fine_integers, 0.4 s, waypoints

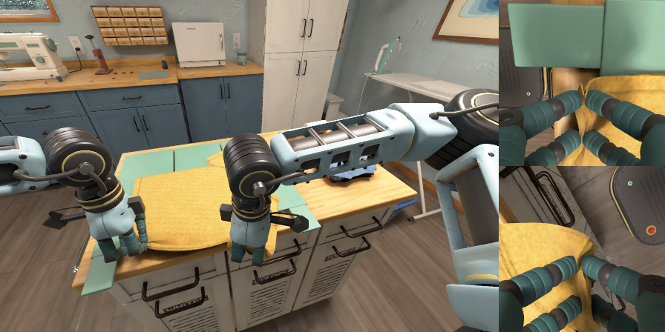R 346 -98 878, 7 -4 -100, -87 49 -8, 0, tips 18 -9 129, 19 7 129, -19 10 130, -19 -6 128. L 424 133 877, 0 0 -100, 100 1 0, 0, tips 19 9 129, 19 -7 128, -19 -8 129, -19 8 128. Base. Camera 136 -26 1252, 76 -24 -60, -30 -95 0
34584,-9770,87770,-15565,26820,-1008,11,1846,-934,12944,1857,696,12896,-1857,963,12982,-1857,-639,12828,42360,13273,87743,-22062,-22300,9,0,1856,916,12909,1857,-701,12807,-1857,-793,12856,-1857,831,12841,0,0,0

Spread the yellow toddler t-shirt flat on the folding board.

34512,-9751,88351,-15701,27032,-1065,0,1852,252,12409,1857,-1102,11953,-1857,-1127,11858,-1857,1041,11929,42262,13336,87748,-22051,-22288,32,0,1856,-252,12379,1857,917,11967,-1857,902,11952,-1857,-865,11943,0,0,0
